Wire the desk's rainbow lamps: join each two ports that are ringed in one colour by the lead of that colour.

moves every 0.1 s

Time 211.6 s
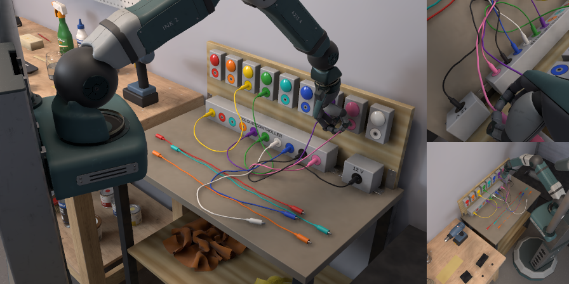C530 R587657534567570473458565564000t517538606i519553609m507545562e507546496

R497500497t501506497i501494496
Rt501505498i501495497
R500500500
hold
hold
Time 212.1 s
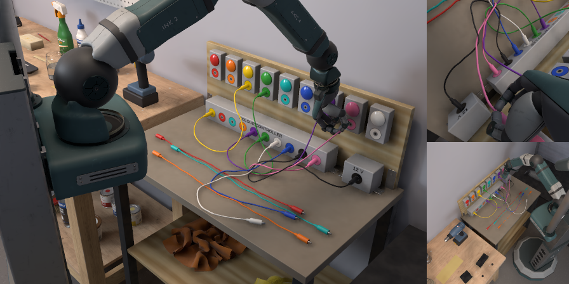C530 R586657534566570473458565564000t517538606i519554609m507545562e507545496

R501501499499500502500
R502503499497499505500
R503503499496499506500
R503503499496499505500
R502501499498499503500
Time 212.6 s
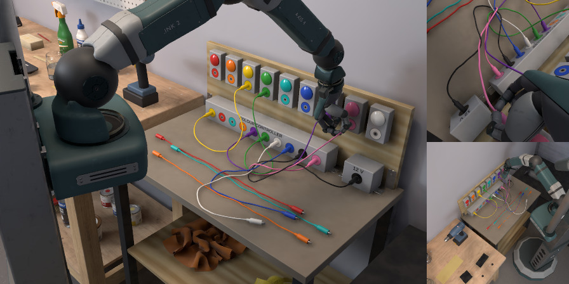C530 R587658533562573470453564560000t517538606i519554609m507545562e509549497

hold
hold
hold
R499501500
R499501500500499500500
R500500501
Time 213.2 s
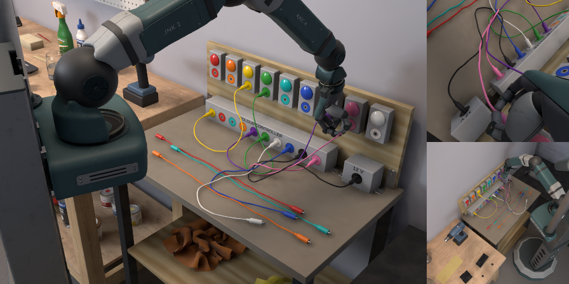C530 R587659533562573470452565559000t517538606i519554609m507545562e509550497

R502499502
R503500503
R503500503
R501499502
R500497503
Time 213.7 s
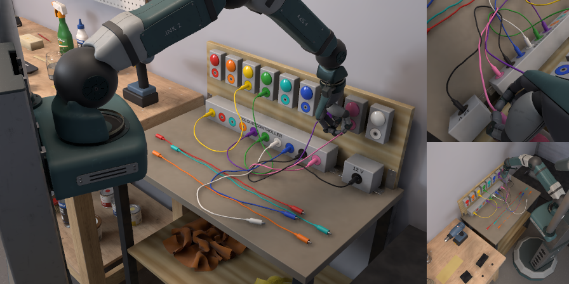C530 R588658534562573471452565559000t518538606i519554609m507545562e509551497

R499496503t501506497i502493496
R499496503t501507496
Rt500508496i501491495
Rt500509495i500491494
R500499501t501510494i502490493
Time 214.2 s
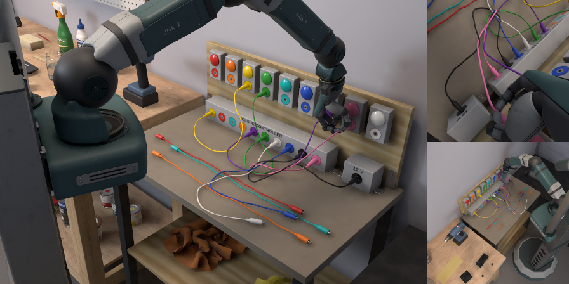C530 R587657535562573471451564559000t518538606i519554609m507545562e509550498

Rt501511494i502489493
R501499502
R502499502
R503499503
R504499504
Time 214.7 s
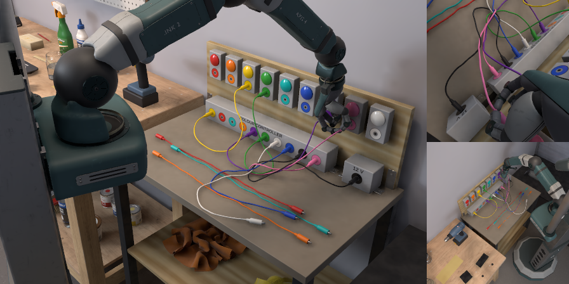C530 R588657535561573471451564559000t519538606i521553609m507545562e509551498

R504499505
R504499505
R505500505
R506500505
R507499506
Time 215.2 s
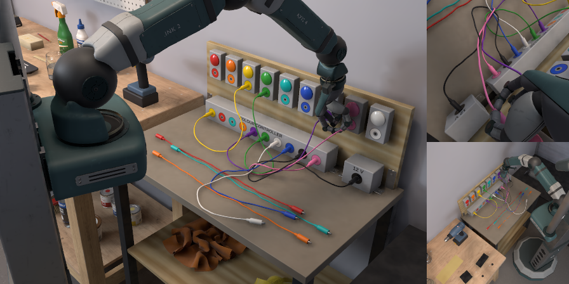C530 R588657536561573471451564559000t519538606i521553609m507545562e509552498

R507498506500499500500
R507499507
R507499507
R505500504
R502498501
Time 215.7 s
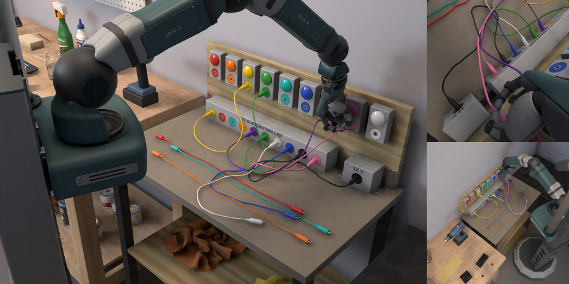C530 R589657537561573471451564559000t520538606i521553609m507545562e510553499

R499499499
R498499498
R497499497
hold
hold
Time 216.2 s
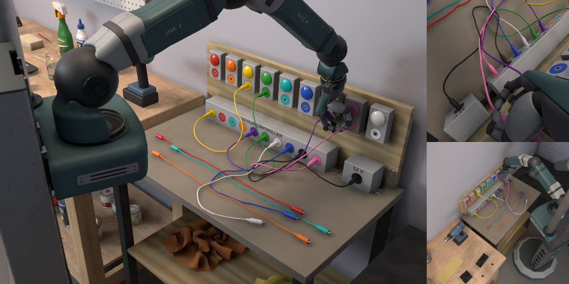C530 R589657536562573471451564559000t517538607i521553609m507545562e509552498

hold
Rt501510495i500491494m500500501
Rt501503497i499497496m500499505
R499500499500500500500t501496499i499506498m500497508
Rt501493501i499509499m500499506
R499499500t501492502i499509500m500500506
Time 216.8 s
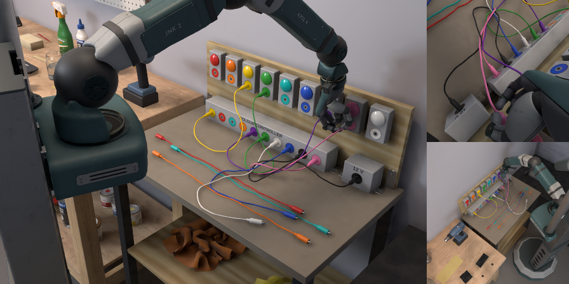C530 R589657536561573471451564559001t518534606i519558607m507543569e509552498

Rt500496501i499505501m500501505
Rt500499499
hold
hold
hold
R493491500
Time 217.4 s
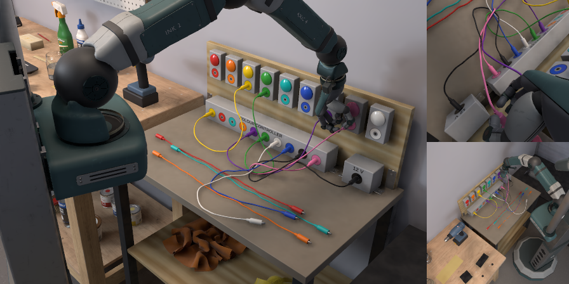C530 R588657536561573471451564559008t518531606i518563608m507544574e509551498

R486481500
R477470495501501500500
R471467488501504501500
R468474479502512502500
R469485473504521503500
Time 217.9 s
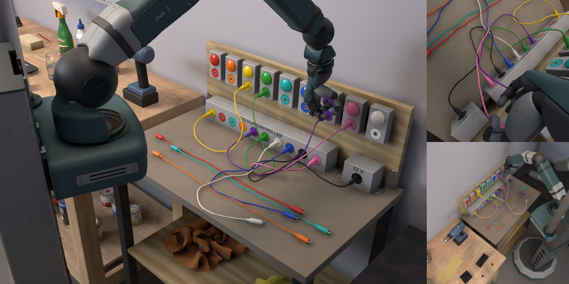C530 R577644532559574468455563563008t518531606i518563608m507544574e501535494

R471493469505525503500
R474496470505525503500
R478498475504521503500
R484499481503516502500
R492500489501509502500
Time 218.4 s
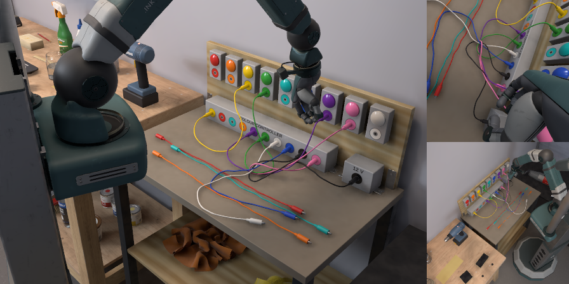C530 R564642518541579455481556580008t518531606i518563608m507544574e494524487

hold
R500500500
R500500500500500500500
hold
hold
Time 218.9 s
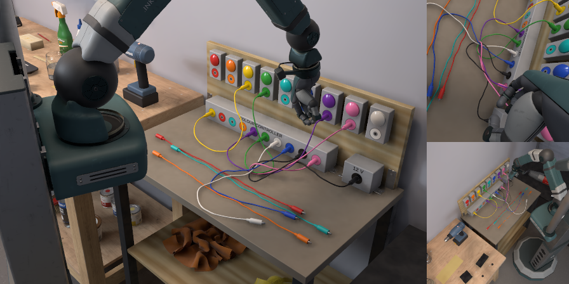C530 R563642516539580453483556581008t518531606i518563608m507544574e494524486

Rt500497505i499504506
Rt500486514i497517515
Rt501474518i497532516
Rt499465511i499535507
Rt499472503i501522500
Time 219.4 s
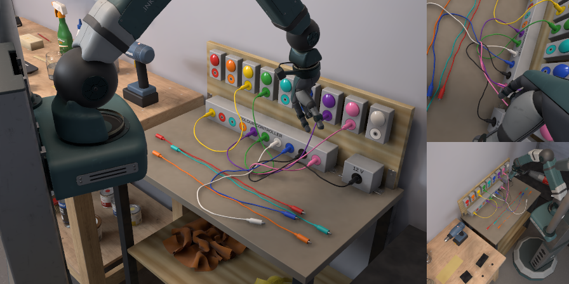C530 R563642516539580453483556581051t518504625i514596626m507544574e494524486

Rt497484498i501509498
hold
hold
Ri500503499
hold
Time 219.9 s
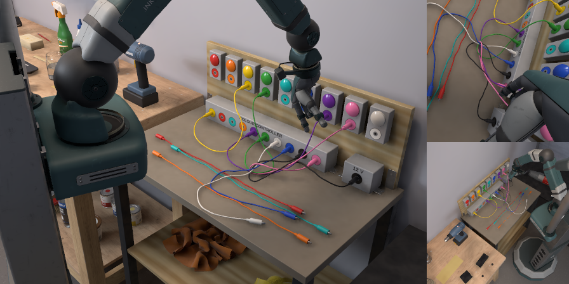C530 R563642516539580453483556581070t515488623i515603625m507544574e494524486

hold
hold
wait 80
R501500502502508501500t500504501i500497501
R502500503504517502500t500510501i500494501
R504500504505524503500
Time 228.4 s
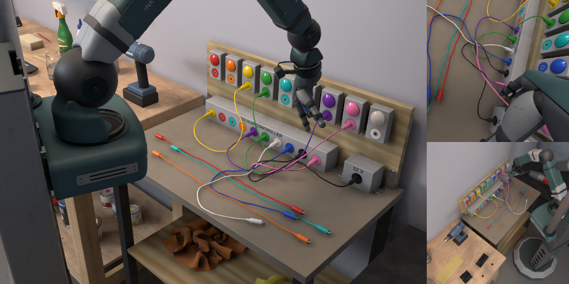C530 R563642517532581451491554584064t515493624i515600625m507544574e495524487

R504500504506528503500t500507501i500497500
R505500504506530503500t500507500i500501499
R504500504506530503500t500506500i500503498
R504500504506530503500t500505500
R504501503507531503500t500505500
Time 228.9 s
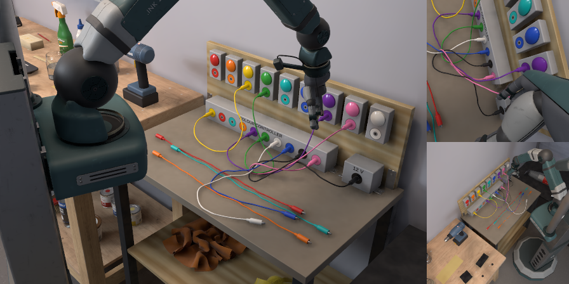C530 R564642519501587451532546583050t515504624i516593627m507544574e497527487

R505500503507531503500t500505500i500507498
R504500503507531503500t500505500i500509498
R503500503506530503500t500505500
R503501502506530503500t500504500
R504501502506530503500t500504500
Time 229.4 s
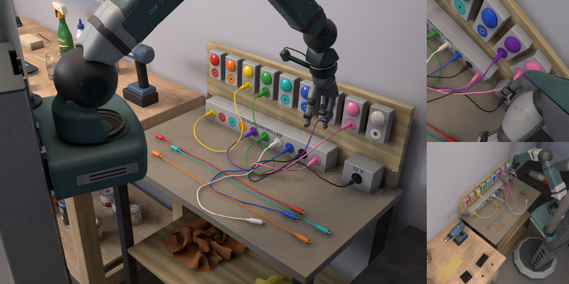C530 R565643521474591469570540559046t515511624i515601625m507544574e499528486

R504501502507531503500t500503500
R503500502507531503500t500503500
R502500501507530503500t500503500
R502501501507530503500
R502501501507530503500t500502500
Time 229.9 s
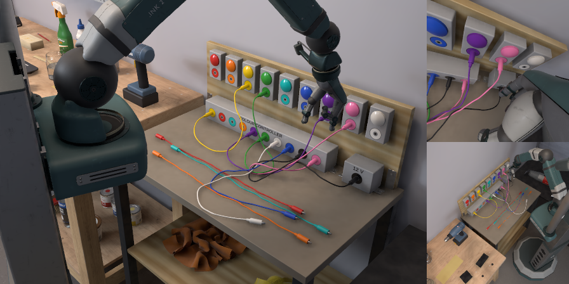C530 R566643523460591499590540519042t515515624i515601625m507544574e500528485

R502501501507530503500t500497500
R501501501507531503500t500502500i500496501m500500499
R500501501507531503500t500502500i500497500m499500500
R501501501507530503500t500502500i500498500
R501501501507530503500t500501500
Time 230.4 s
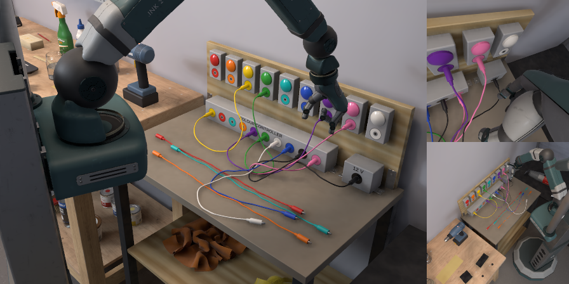C530 R567644525463587531586545476038t515516624i516594627m506544574e499527484

R500501501507530504500t500501500
R500501502507530504500
R500502503507529503500t500502500
R503507508505522502500i500508498
R506510512504514502500t500502500
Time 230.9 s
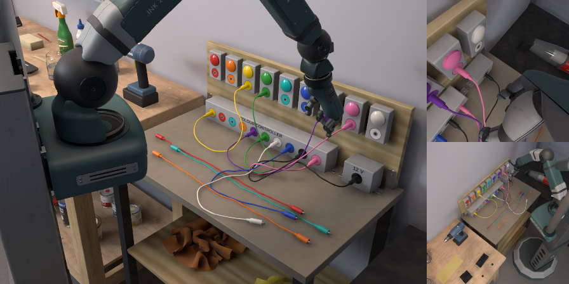C530 R567644527479581555564554445036t515518624i516594627m506544574e499527485

R507511514502507501500t500503500i499500500m501500499
R506510512t500501500i500499499m501500500
R505509510t500502500i500499499
R506509509500500500500i500501499
R506510509i500503498
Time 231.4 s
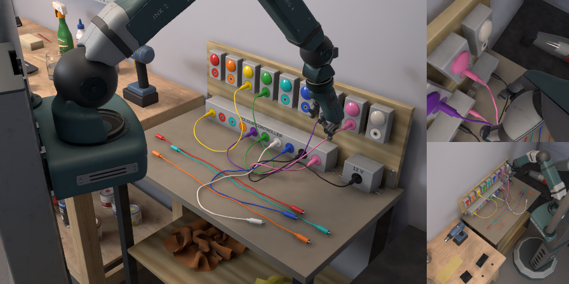C530 R571650534483579558558556441033t515521624i515593627m507544574e502533488

R505510510i500504498
R504512509500500500500t500501500i500504498
R503515507t500502500i500509498
R502517507
R500516508t500502500
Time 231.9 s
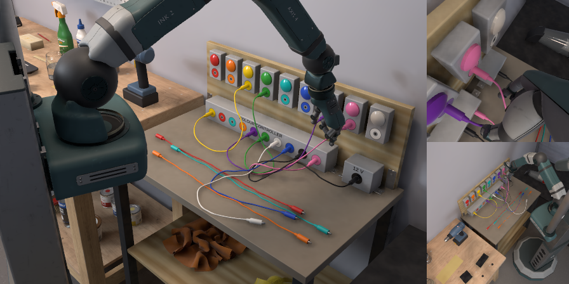C530 R573657539482579559558556441034t515522624i515599626m507544574e506540492

R494512511501500500500t500502500
R487507515t500502500
R484505516501500500500
R486503515t500501500
R491502510t500501500
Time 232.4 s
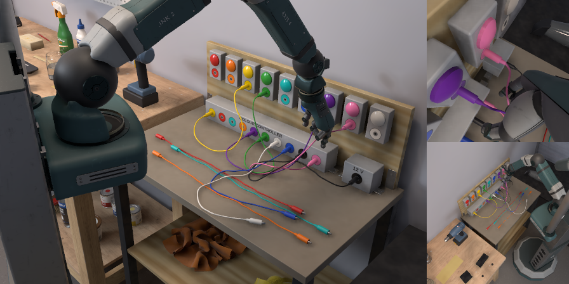C530 R567661546482578560558557442033t515525624i515601625m507544574e504541496

R496501504500500500500
Rt500500499i500496501
Rt501507498i500489503m500500498
Rt499500500i500497500m499500500
Rt500498501
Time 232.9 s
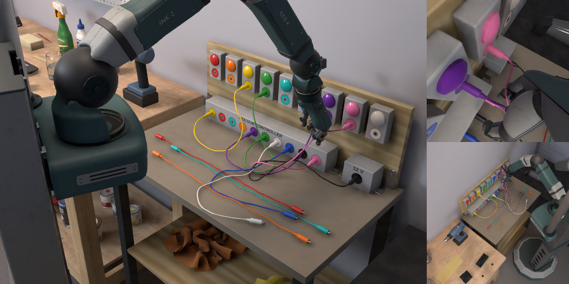C530 R566661547482578560558558442025t516528623i515594627m506544573e504541497

Rt500498501i500502498m500500501
Ri500498499
Rt500502500i500496500
Ri500495500
Rt500502500i500495500
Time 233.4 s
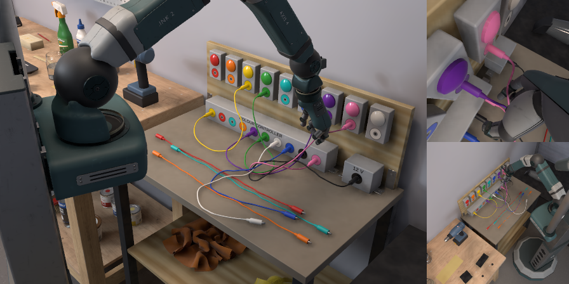C530 R566661547482578560558558442024t516528624i515590625m506544574e504541497

Ri500495500
Rt500502500i500495500
Ri500495500
Rt500502500i500495500
Rt500502500i500495500
Rt499502500i500495500
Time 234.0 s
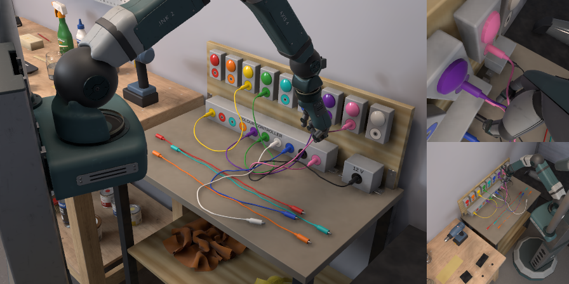C530 R566661547482578560558558442018t516530624i515583625m506544574e504541497

Rt499502500i500495500
Rt500502500i500495500
Rt500502500i500495500
Rt500497500i500495500
Ri500495500
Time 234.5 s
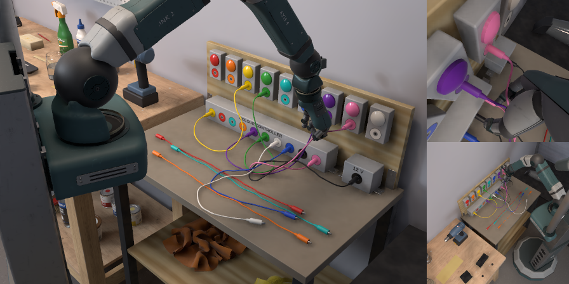C530 R566661547482578560558558442013t515532624i515576625m506544574e504541497

Ri500495500
Ri500495500
Rt500499500i500495500
Ri500495500
Ri500495500
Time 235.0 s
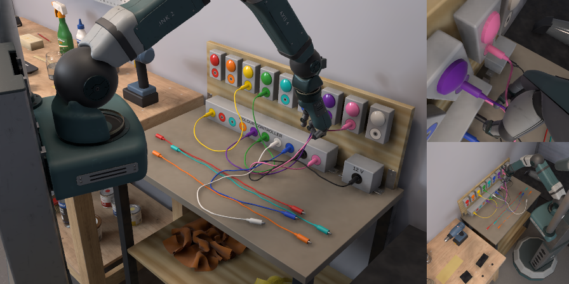C530 R566661547482578560558558442013t515529624i515569626m506544574e504541497

Ri500495500
Ri500494500
Ri500494500
Ri500494500
Ri500494500
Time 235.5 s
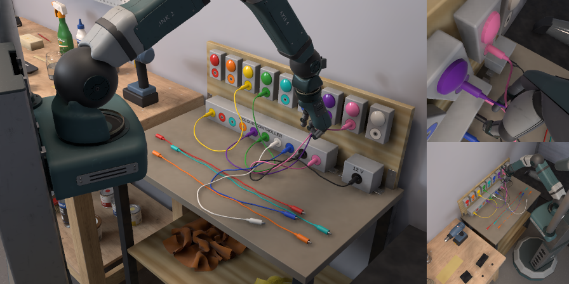C530 R566661547482578560558558442009t515529624i515562626m506544574e504541497

Ri501493500
Ri501493500
Ri501493499
Ri501492498
Ri501493498
